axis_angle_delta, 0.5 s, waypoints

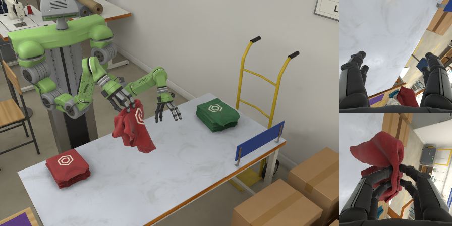R 639 37 490, 67 31 -67, 64 20 74, 4, tips 18 -8 146, 18 13 148, -18 12 147, -18 -9 145. L 511 347 230, 51 -14 -85, 84 30 45, 126, tips 19 74 147, 18 -74 146, -18 -74 146, -18 74 147. Base. Camera 1750 -541 1322, -67 48 -57, 59 81 -1

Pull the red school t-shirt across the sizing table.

right position: 0.1 -0.1 0.0; rotation: 0.29 -0.78 0.55 0.2; gripper: 0.0; thumb: 0.0 3.0 -2.0; index: 0.0 -4.5 -3.3; middle: 0.0 -4.4 -3.3; ring: 0.0 4.0 -3.0
left position: 0.0 0.0 0.0; rotation: -0.31 0.00 0.95 0.1; thumb: 0.0 -0.1 0.0; index: 0.0 0.0 0.0; middle: 0.0 0.0 0.0; ring: 0.0 0.0 -0.1
base: 0.0 0.0 0.0
